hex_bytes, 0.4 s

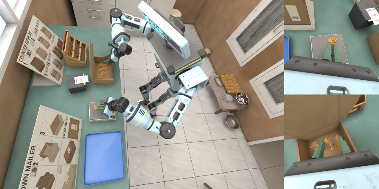R -132 868 753, -71 70 3, 3 -1 100, 45. L -124 903 360, -69 71 15, 21 0 98, 6. Base. Camera 987, 16 87 47, 98 -18 0

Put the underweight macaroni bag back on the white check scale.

80080080080080080096C7627E3886800800800EE3800800800
